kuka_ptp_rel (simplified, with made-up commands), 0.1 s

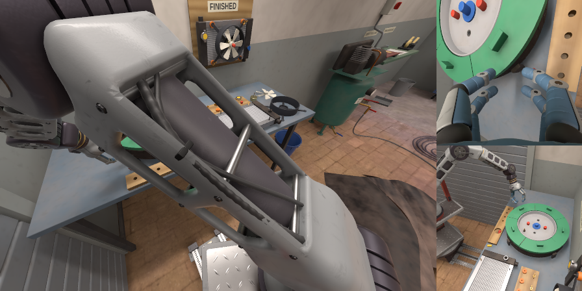R joints -61 43 85 -43 48 -116, 737 540 127, 54 -8 -84, -77 -46 -45, 44, tips 18 -30 147, 18 30 147, -18 30 147, -18 -30 147. Torso joints 379. Base. Camera 303 181 551, 69 -8 -72, -11 -99 0

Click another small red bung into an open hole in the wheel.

PTP_REL {A1 -0.10, A2 0.21, A3 1.30, A4 -1.86, A5 -1.20, A6 -5.07}
GRIP(43.6)
